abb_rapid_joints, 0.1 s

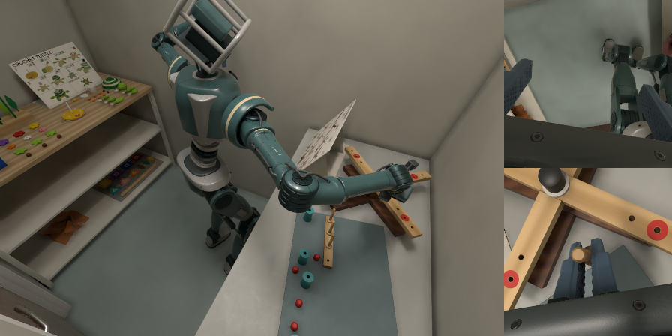R joints 82 110 -90 91 -67 56 -40, 345 -615 184, 52 13 -85, 23 -97 -1, 9. L joints 154 85 -119 125 -65 115 -136, 284 362 351, 1 1 -100, -1 -100 -1, 110. Torso joints 431. Base. Camera -358 -762 865, 43 56 -71, 79 -61 0
T_ROB_R: MoveAbsJ [82.3,110.2,-90.3,91.4,-66.9,56.4,-39.6], vmax, fine, tool0;
T_ROB_R: g_MoveTo 8.7;
T_ROB_L: MoveAbsJ [154.3,84.6,-118.9,124.7,-64.6,115.0,-136.2], vmax, fine, tool0;
T_ROB_L: g_MoveTo 110.0;
Set_torso [431.2];
Set_base [0.0,0.0,0.0];

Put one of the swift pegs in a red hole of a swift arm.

T_ROB_R: MoveAbsJ [78.2,101.9,-85.6,89.1,-76.0,52.4,-20.5], vmax, fine, tool0;
T_ROB_R: g_MoveTo 0.0;
T_ROB_L: MoveAbsJ [154.2,84.6,-119.0,124.7,-64.6,115.0,-136.2], vmax, fine, tool0;
Set_base [0.0,0.1,0.0];
